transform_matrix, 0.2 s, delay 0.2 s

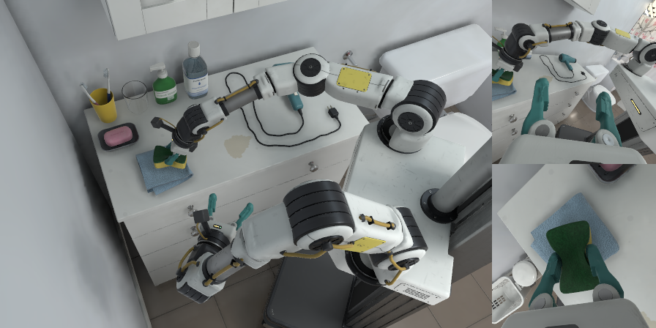R 656 15 79, 43 17 -89, 36 -93 -1, 35. L 395 194 286, 3 -99 -13, -99 -5 13, 72. Camera 269 571 1103, 14 -51 -85, -93 -36 6
right matrix: 0.828 0.364 0.427 0.656 0.320 -0.932 0.172 0.015 0.461 -0.006 -0.888 0.079; gripper: 0.035
left matrix: 0.140 -0.990 0.033 0.395 -0.123 -0.051 -0.991 0.194 0.982 0.135 -0.129 0.286; gripper: 0.072

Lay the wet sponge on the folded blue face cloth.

right matrix: 0.832 0.323 0.451 0.668 0.285 -0.946 0.152 0.029 0.476 0.002 -0.879 0.051; gripper: 0.072
left matrix: 0.139 -0.990 0.033 0.395 -0.123 -0.050 -0.991 0.195 0.983 0.134 -0.129 0.286
